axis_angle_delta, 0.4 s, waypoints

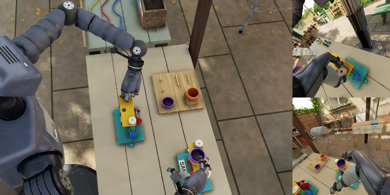R 500 -262 303, 7 76 -64, 100 -9 0, 96, tips 15 -12 123, 21 106 124, 4 106 125, -13 107 122, -28 104 102. L 454 156 179, 1 0 -100, 66 75 0, 21, tips 15 -27 124, 24 -63 125, 6 -65 124, -10 -43 56, -22 -42 51. Base. Camera 189 -553 1403, 23 46 -86, 91 -41 2

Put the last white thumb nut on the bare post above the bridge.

right position: 0.0 0.0 0.0
left position: 0.0 0.0 -0.1; rotation: 0.00 0.00 -1.00 45.1; gripper: 0.6; thumb: 0.1 -1.9 -0.6; index: -0.2 1.0 -0.3; middle: 0.0 0.8 -0.3; ring: 0.0 0.0 0.0; little: 0.1 0.0 0.0
base: 0.0 0.0 0.0
